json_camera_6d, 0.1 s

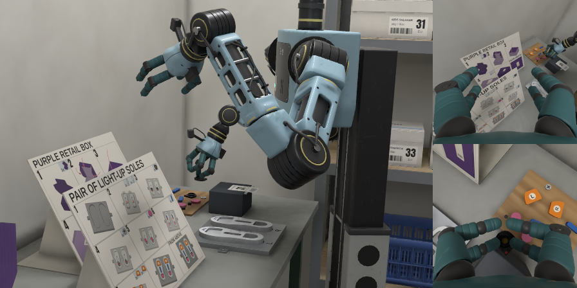R -74 101 1946, -51 86 -1, -35 -19 92, 4, tips 19 -12 107, 19 9 107, -19 15 109, -19 -15 109. L -116 -134 1377, -49 42 76, 81 -9 58, 85, tips 19 51 131, 19 -51 131, -19 -51 131, -19 51 131. Base. Camera 592, 3 -98 -19
{"right": {"position": [-0.074, 0.101, 1.946], "rotation": [-0.786, -0.472, -0.399, -0.349, -0.194, 0.917], "gripper": 0.004, "thumb": [0.019, -0.012, 0.107], "index": [0.019, 0.009, 0.107], "middle": [-0.019, 0.015, 0.109], "ring": [-0.019, -0.015, 0.109]}, "left": {"position": [-0.116, -0.134, 1.377], "rotation": [-0.310, -0.904, 0.296, 0.812, -0.091, 0.576], "gripper": 0.085, "thumb": [0.019, 0.051, 0.131], "index": [0.019, -0.051, 0.131], "middle": [-0.019, -0.051, 0.131], "ring": [-0.019, 0.051, 0.131]}, "base": [0.000, 0.000, 0.000]}

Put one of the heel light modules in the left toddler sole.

{"right": {"position": [-0.050, 0.110, 1.905], "rotation": [-0.707, -0.432, -0.559, -0.543, -0.173, 0.821], "gripper": 0.004, "thumb": [0.019, -0.012, 0.107], "index": [0.019, 0.009, 0.107], "middle": [-0.019, 0.011, 0.106], "ring": [-0.019, -0.010, 0.106]}, "left": {"position": [-0.116, -0.134, 1.377], "rotation": [-0.310, -0.903, 0.296, 0.812, -0.090, 0.576], "gripper": 0.086, "thumb": [0.019, 0.051, 0.131], "index": [0.019, -0.051, 0.131], "middle": [-0.019, -0.052, 0.131], "ring": [-0.019, 0.051, 0.131]}, "base": [0.000, 0.000, 0.000]}
